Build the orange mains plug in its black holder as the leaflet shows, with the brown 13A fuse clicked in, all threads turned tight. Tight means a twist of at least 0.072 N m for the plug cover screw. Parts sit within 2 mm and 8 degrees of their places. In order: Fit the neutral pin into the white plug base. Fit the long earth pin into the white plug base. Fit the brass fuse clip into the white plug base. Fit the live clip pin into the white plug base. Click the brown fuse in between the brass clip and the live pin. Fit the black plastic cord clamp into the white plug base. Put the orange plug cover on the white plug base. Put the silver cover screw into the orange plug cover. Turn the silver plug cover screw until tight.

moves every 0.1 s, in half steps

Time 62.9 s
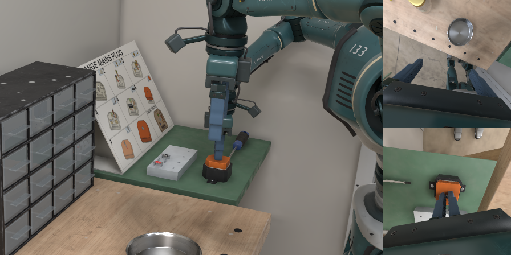C520 R528660647500600500493500400008e579575695 L517589512500600501512500599110e567525457

R498500502500608502500
R498500502500608502500
R498500502498608500500
R498500502498608500500e500500500
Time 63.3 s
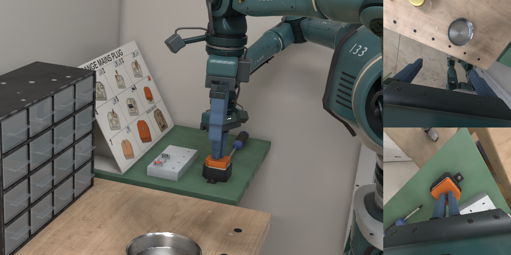C520 R528660647500600499423499436008e580576695 L517589512500600501512500599110e567525457

R498502502500610500500
R498502500500608500500
R498502502500608502500
R498500502500608502500
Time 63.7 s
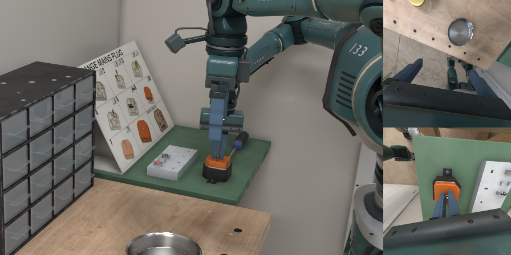C520 R528660647500600500401500511008e580577695 L517589512500600501512500599110e567525457

R498500502500600500510e500502500
R498500502500564500507
R498500502500524500500
hold
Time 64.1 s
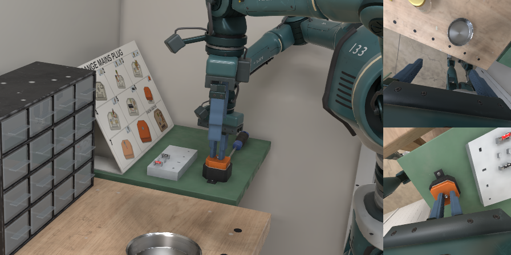C520 R528660648500600500412500548015e580577695 L516589512500600500512500599110e567524457

hold
R502498498
R502496498500492500500
R500498500500456500500
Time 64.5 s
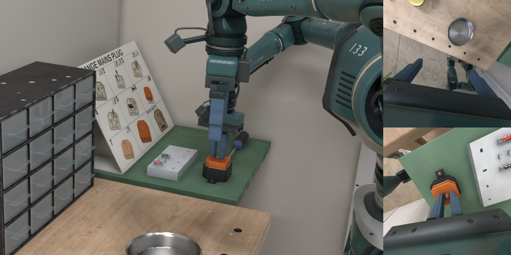C520 R528660647500600500410500543015e580577695 L517589512500600501512500599110e567524457

R500500500502414500500
R500500500502396500500e498494500
R500500500500392500500
R500500500500392500500
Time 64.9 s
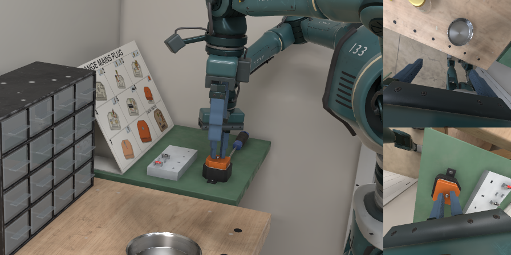C520 R528660648500600500405500468015e580576695 L516589512500600501512500599110e567524457

R500500500500392500500e496494498
R500500500502392500500
R498500500502392500500
R500500500500392498500e494492498
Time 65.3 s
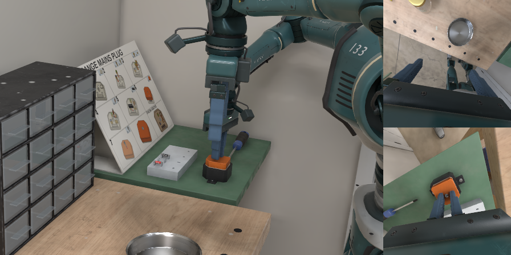C520 R528660647500600500457500410015e580575695 L517589512500600501512500599110e567524457

R500500500500392498500
R500500500500392500500
R502500500500394500500
R500500500500392500500e498492500
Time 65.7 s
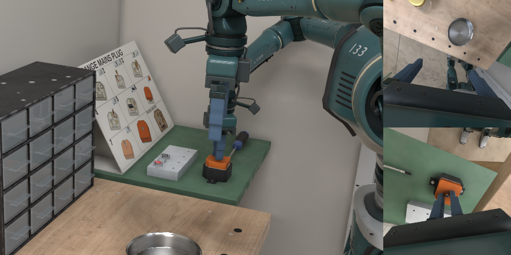C520 R528660648500600500535500406015e579574695 L517589512500600501512500599110e567525457

R500500500500392500500
R498500500502392500500
R500500500502392500500
R502500500500392500500e496494500
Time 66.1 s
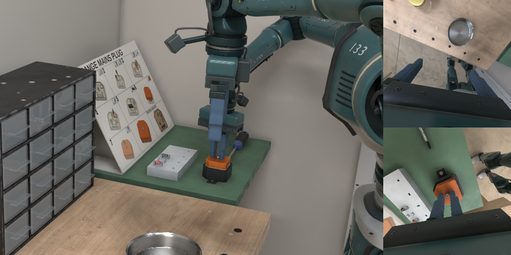C520 R528660648500600500592500460015e578573695 L516589512500600500512500599110e567524457

R500500500500392500500
R500500500500392500500
R500500500500394498500
R500500500502392498500e496490496
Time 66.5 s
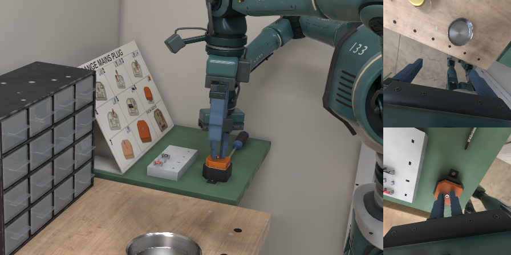C520 R528660648500600500593500538015e578572695 L517589512500600500512500599110e567524457

R500500500502392500500
R500500498500392500500
R500500500500392500500
R500500500500392500500e494492496
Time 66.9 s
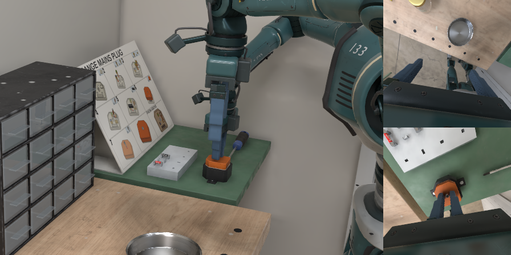C520 R528660648500600500537500593015e578571694 L517589512500600501512500599110e567524457

R500500500502390500500
R498500500502392500500
R500500500500400498500
R500498500500438500500
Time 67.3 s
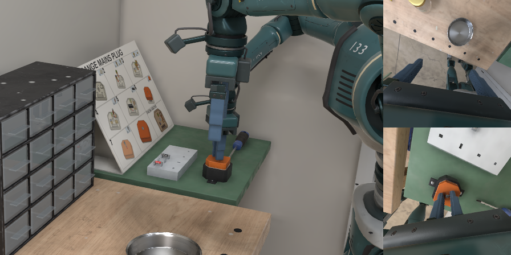C520 R528660648500600500464500593015e577570694 L517589512500600500512500599110e567524457

R500498500500478500500
R500500500
R500500500500500500500
hold
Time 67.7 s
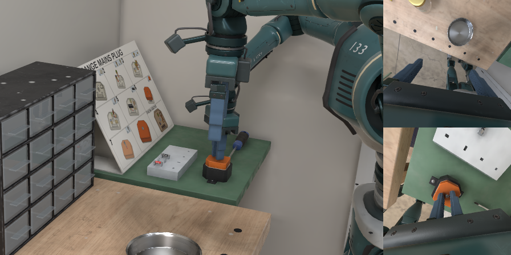C520 R528660647500600500460500592015e577570694 L516589512500600501512500599110e567524457

R500502500
R500504502500500500485
R500504502
hold
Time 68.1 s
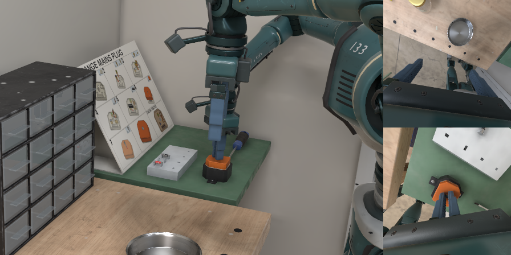C520 R528660648500600500460500592008e577570694 L517589512500600501512500599110e567524457

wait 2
R500504500
R500506500500508500500
R500506500500546500500
R500506500500588500500e500502500
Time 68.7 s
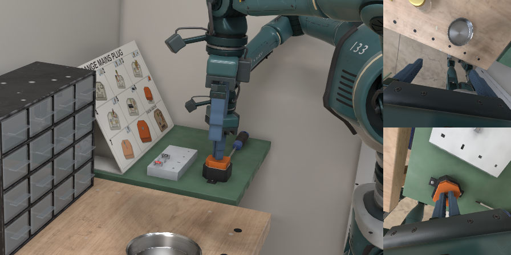C520 R528660648500600500473500596008e577571694 L517589512499600501512500599110e567524457

R500506500500608500500
R500506500500614500500
R500506500498614500500e500504500
R500506500498614502500
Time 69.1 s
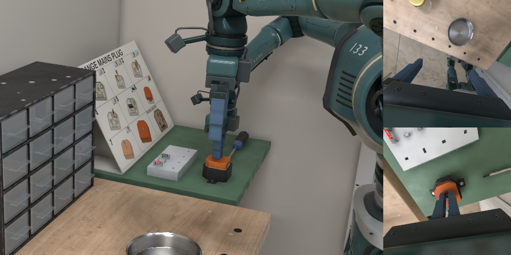C520 R528660648500600500551500586008e577571694 L517589512499600501512500599110e567524457

R500506500500614502500
R500506500498612500500
R500506500498614500500e500506502
R500506500498614500500
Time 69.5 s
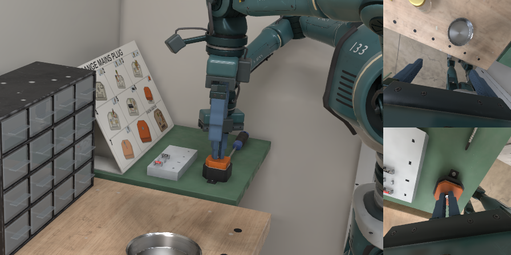C520 R528660648500600500598500520008e578572695 L517589512500600501512500599110e567524457

R500504500500614500500
R500504500500614500500e498504500
R500504500500612502500
R498504500500612502500
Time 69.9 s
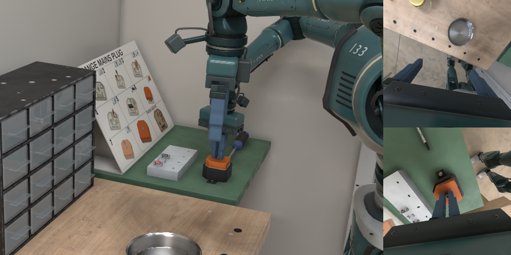C520 R528660648500600500580500441008e579573695 L517589512500600501512500599110e567525457

R498504500498612502500
R498504500498614502500e500502500
R498504500500616500500
R498504502500614500500
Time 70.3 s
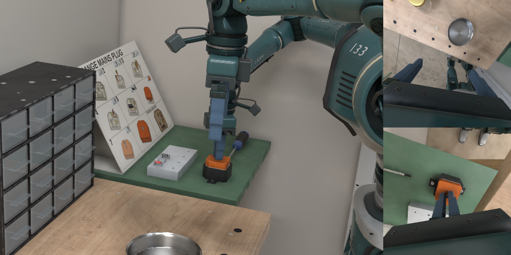C520 R528660648500600500511500401008e579574695 L517589512499600501512500599110e567524457

R498504502500614500500
R498504502500614502500
R498504502500612502500e500502500
R498504502500614502500
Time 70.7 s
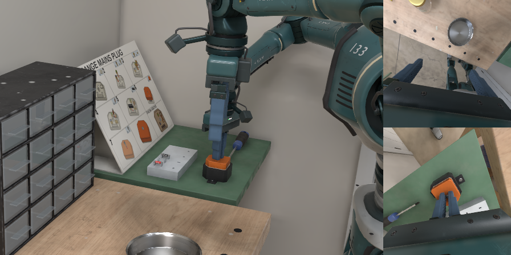C520 R528660647500600500433500425008e580576695 L517589512500600501512500599110e567524457

R498504502500614500500
R498504502500612500500
R498504502500614502500e500502500
R500504502500606502510
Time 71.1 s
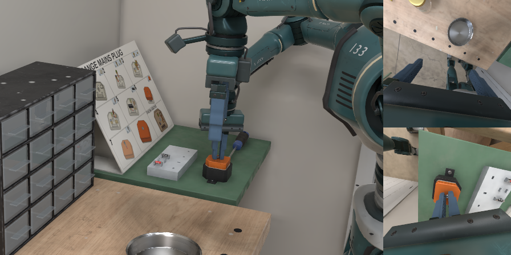C520 R528660647500600500400500499008e580577695 L517589512499600501512500599110e567524457

R500504502500566500507
R500504502500524500500
R500502500
hold
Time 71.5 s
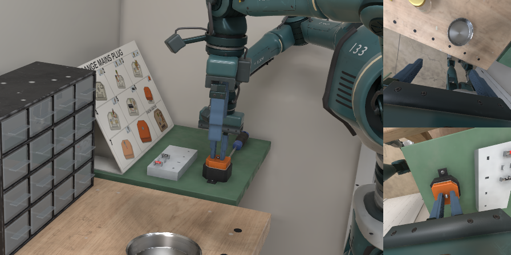C520 R528661648500600500404500528015e580577695 L517589512500600501512500599110e567524457

R500500500
R500496500500494500500
R500496500500456500500
R500498500500414500500
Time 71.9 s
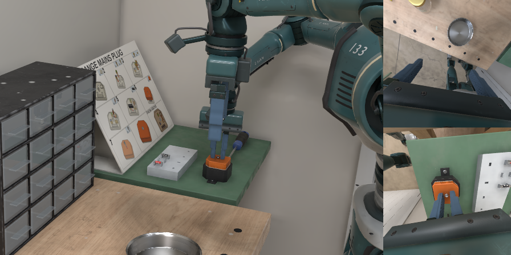C520 R528660648500600500400500507015e580577695 L517589512500600501512500599110e567524457

R500500500500394500500e498490500
R500500500500390500500
R498500498500392500500
R500500500502392500500
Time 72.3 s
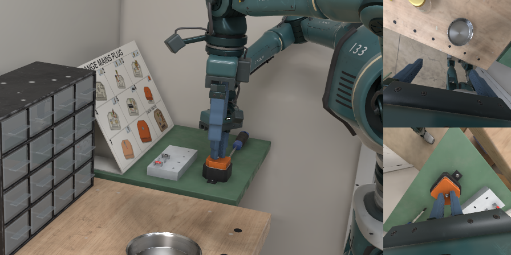C520 R528660648500600500426499433015e580576695 L517589512500600501512500599110e567524457

R500500500502390500500
R500500500502390500500e494490498
R500500500500392498500
R500500500500390498500
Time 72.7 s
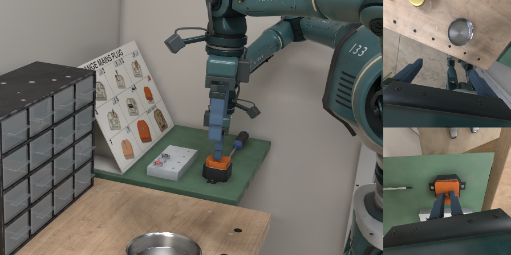C520 R528660648500600500498500400015e579574695 L517589512500600501512500599110e567525457

R500500500500390500500
R500500500500390500500
R500500500500392500500e494490498
R500500500502392500500
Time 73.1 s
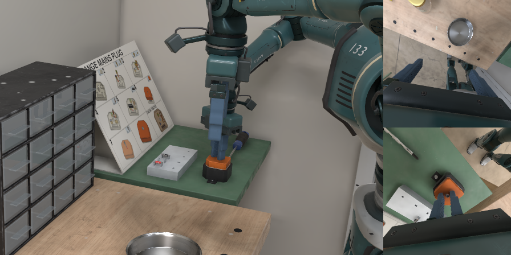C520 R528660648500600500571500430015e579574695 L517589512499600501512500599110e567524457

R500500500502392500500
R500500500500390500500
R500500500500390498500
R500500500500392498500e494494498
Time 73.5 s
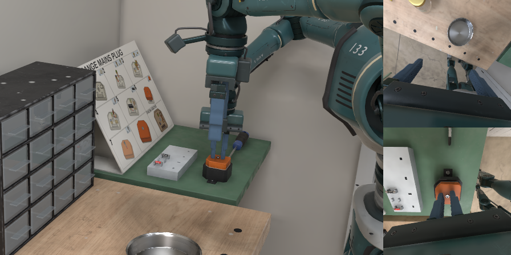C520 R528660648500600500600500504015e579573695 L517589512500600500512500599110e567524457

R500500500500390500500
R500500500500392500500
R500500500502390500500e496492498 Le500502500
R500500500502390500500
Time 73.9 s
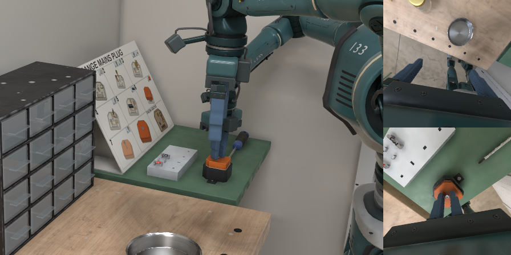C520 R528660648499600500566500575015e578572694 L517589512500600500512500599110e567524457

R500500498500392500500
R500500500500392498500
R500500500502392500500e494492496
R500500500502400500500
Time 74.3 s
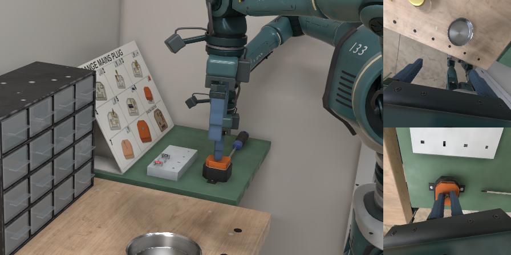C520 R528660648499600500492500600015e577571694 L517589512500600500512500599110e567524457

R500500500500436500500
R500500500500476500500
hold
R500500500
hold
R500502500
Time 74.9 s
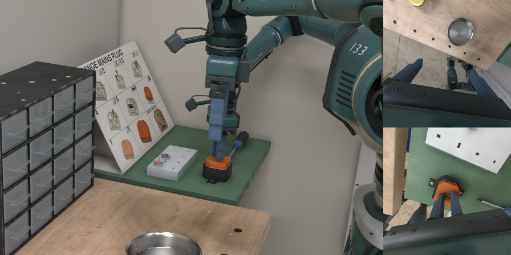C520 R528660648499600500473500596015e577570694 L516589512500600501512500599110e567524457

R500502500500500500485
R500502500
hold
hold
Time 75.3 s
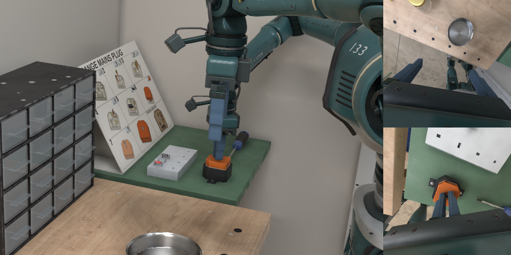C520 R528660648499600500473500596008e577570694 L517589512500600500512500599110e567524457

hold
R500502500
R500504500500508500500
R500504500500544500500
R500504500498582500500
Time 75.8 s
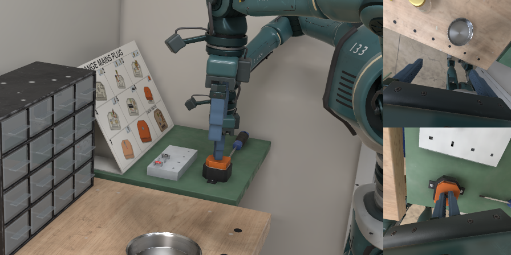C520 R528660648500600500494500600008e577571694 L517589512500600501512500599110e567524457

R500504500498602500500e504504502
R500504500498608500500
R500504500500610500500
R500504500500608500500e502504502
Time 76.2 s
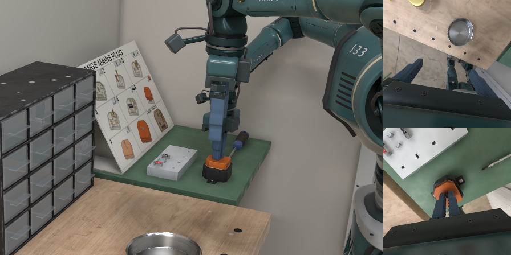C520 R528660648500600500567500574008e578572694 L517589512499600501512500599110e567525457

R500504500498608500500
R500504500498606502500
R500504500500608502500e502504502
R500504500500608500500
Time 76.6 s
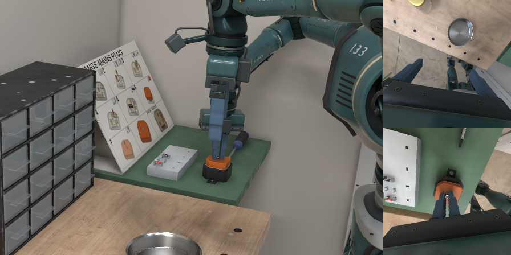C520 R528660648500600500600500505008e578573695 L517589512499600500512500599110e567525457

R500504500498608500500
R500504500498608500500e502504500
R500504500500608502500
R500504500500608500500
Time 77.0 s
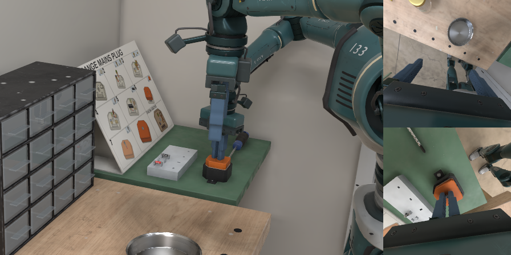C520 R528661648500600500574500433008e579574695 L517589512500600501512500599110e567524457

R500504500498608500500
R500504500500608500500e500506500
R500504502500608502500
R500504502500608502500
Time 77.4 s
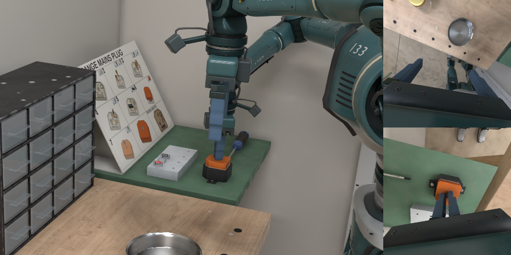C520 R529661647499600500504500400008e579575695 L517589512500600501512500599110e567524457

R500504502500608500500e500504500
R500504502500608500500
R500504502500608500500
R500504502498606500500e500500500
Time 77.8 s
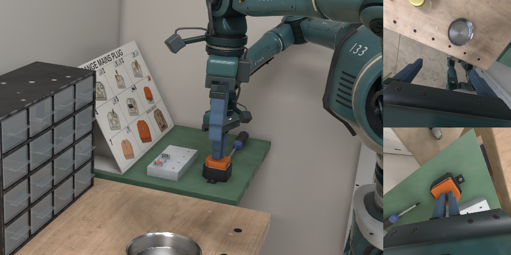C520 R529661647500600500432500427008e580576695 L517589512500600501512500599110e567524457

R500502502498608500500
R500502502500608500500
R500502502500608500500
R500502502500606500500
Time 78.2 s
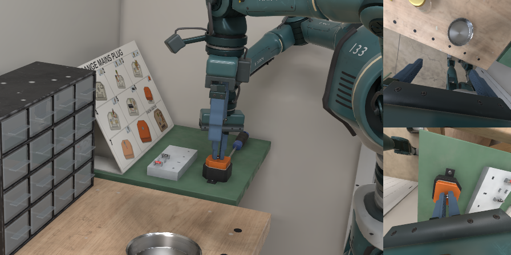C520 R528661647500600500400500498008e580577695 L517589512500600501512500599110e567525457

R500502502500608500500
R500502502500600500510e500502500
R500502502500562500507
R500502500500522500500
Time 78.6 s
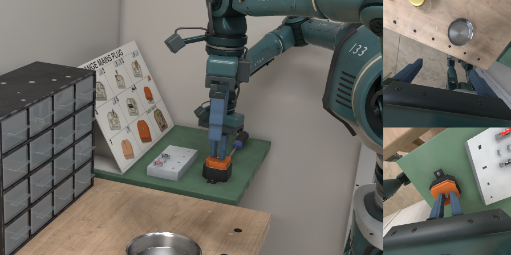C520 R528661648500600500415500553015e581578695 L517589512500600501512500599110e567525457

hold
hold
R500498500
R500496500500492500500
R500496498500454500500
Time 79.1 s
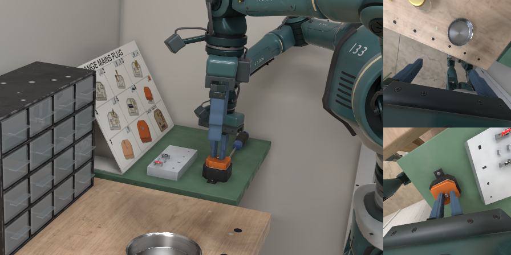C520 R528660648500600500412500548015e581578695 L517589512500600500512500599110e567525457

R500498498500412500500
R500500500500392500500e498490500
R500500500500390500500
R498500500500388500500
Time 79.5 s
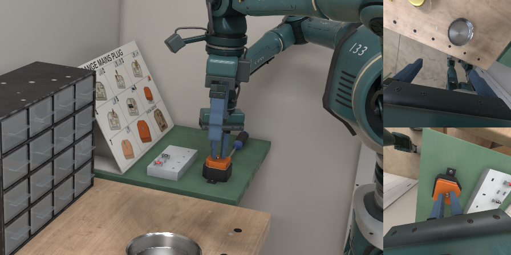C520 R529660648500600500404500472015e580577695 L517589512500600500512500599110e567524457

R500500500502388500500
R500500500502390500500
R500500498500390500500e494488498
R500500500500388500500
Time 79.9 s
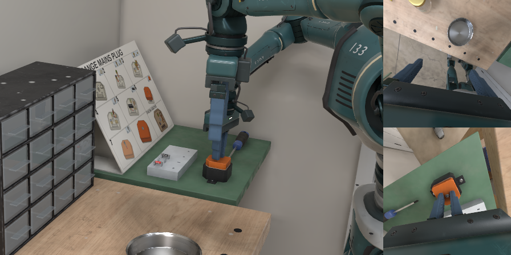C520 R528660648500600500456500410015e580576695 L517589512500600500512500599110e567524457

R498500500500388500500
R500500500502390500500
R500500500502388500500
R500500500500390498500e498494500
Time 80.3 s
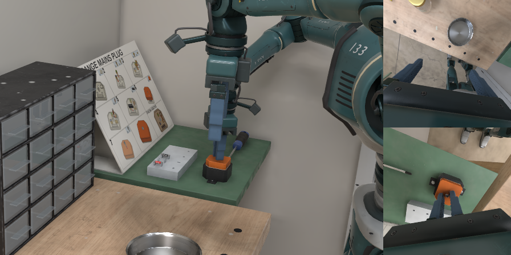C520 R529660648500600500537500407015e580575695 L517589512500600500512500599110e567524457

R500500500500390498500
R500500500500390500500
R500500500500390500500e496490500
R500500500502390500500
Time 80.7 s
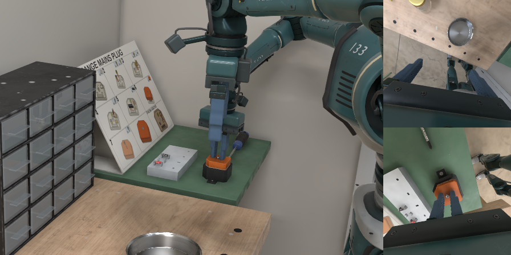C520 R528660648500600500593500464015e579573695 L517589512500600500512500599110e567524457

R500500500502390500500
R500500500500390498500
R500500500500390498500
R500500500500388500500e496490498 Le500500500
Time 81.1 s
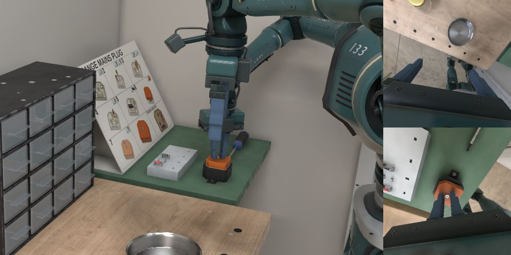C520 R528660648500600500590500543015e579573695 L517589512500600501512500599110e567524457

R500500500500390500500
R500500500500388500500
R500500500502388500500
R500500500502388500500
